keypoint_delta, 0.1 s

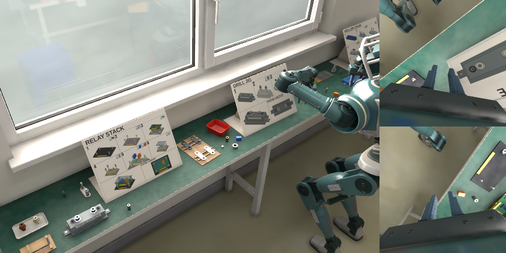R 994 1099 1837, -1 100 0, -99 -1 15, 28. L 659 1143 1717, 1 99 13, -98 -1 19, 28. Base. Camera 1229, 0 61 79, 100 0 0

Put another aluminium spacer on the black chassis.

R500500500500500500500500500 L470498457498500494499500499 B500500500
